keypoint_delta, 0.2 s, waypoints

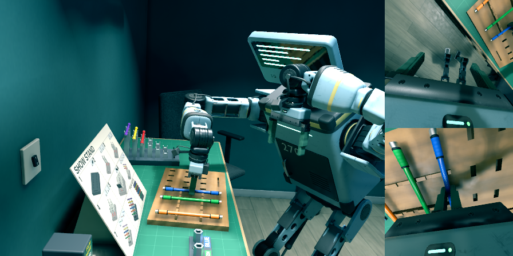R 35 563 1166, -9 100 1, 7 0 100, 9. L 302 311 993, 0 100 0, -53 0 85, 110. Base. Camera 601, 2 27 96, 100 -6 0

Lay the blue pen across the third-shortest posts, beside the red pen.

R500488501500500508499500490 B500500500
